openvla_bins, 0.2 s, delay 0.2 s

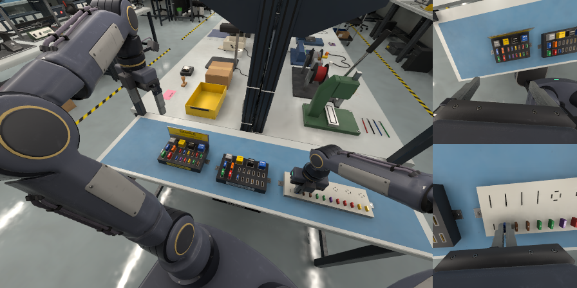R 328 186 654, 0 65 76, 96 21 -18, 4. L -218 -127 523, 0 66 76, 85 39 -34, 110. Base. Camera 650, 0 -65 -76

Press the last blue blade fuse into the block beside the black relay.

120 116 120 128 128 128 0 128 128 128 128 128 128 255 128 128 128
